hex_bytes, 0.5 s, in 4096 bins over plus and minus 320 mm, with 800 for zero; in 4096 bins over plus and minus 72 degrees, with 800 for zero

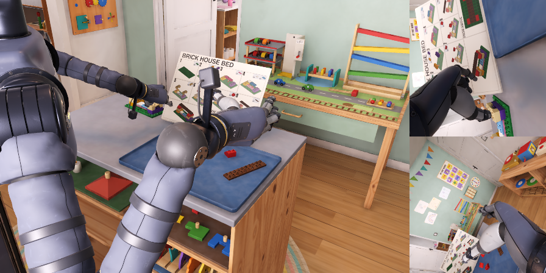R 77 247 622, 0 -3 100, 98 19 1, 96, tips 15 -12 123, 21 106 124, 4 106 125, -13 107 122, -28 104 102. L -177 554 1301, -7 63 77, -100 0 -8, 53, tips 15 0 124, 15 -93 126, 6 -43 74, -10 -41 64, -22 -39 59. Base. Camera 1421, 1 47 88, 100 -2 0

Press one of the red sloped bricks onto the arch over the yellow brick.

800800800800800800000800800800800800800800800800800800800800800800A376215B9A76805A0A73F800800800800800800800800800800800800800800800800800800
